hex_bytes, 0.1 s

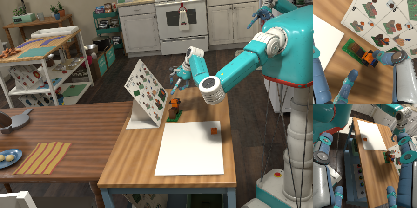R 515 494 1808, -49 48 -73, -70 27 66, 126, tips 0 -73 123, 72 0 123, 0 72 123, -72 0 123. L 10 694 1572, -51 82 26, -79 -56 24, 40, tips 0 27 123, 96 0 109, 0 -27 123, -96 0 108. Base. Camera 912, -6 45 89, 99 14 0

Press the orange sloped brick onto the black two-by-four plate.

done
